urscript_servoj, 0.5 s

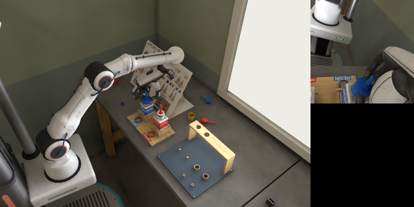R joints -10 41 63 -40 146 162, 568 133 950, -10 -10 -99, -89 45 5, 23, tips 23 36 154, 24 97 156, 9 64 89, -14 60 80, -31 60 72. Torso joints 434. Base. Camera 125 -864 1942, 33 66 -68, 89 -45 -1
servoj([-0.1747, 0.7237, 1.0947, -0.6973, 2.5456, 2.8242])
rq_move(212)
set_thumb([0.023, 0.036, 0.154])
set_index([0.024, 0.097, 0.156])
set_middle([0.009, 0.064, 0.089])
set_ring([-0.014, 0.060, 0.080])
set_little([-0.031, 0.060, 0.072])
set_torso([0.434])
set_base([0.000, 0.000, 0.0000])

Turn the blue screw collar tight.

servoj([-0.1732, 0.7213, 1.0983, -0.6881, 2.5402, 2.8227])
rq_move(200)
set_thumb([0.022, 0.031, 0.155])
set_index([0.023, 0.102, 0.157])
set_ring([-0.014, 0.061, 0.079])
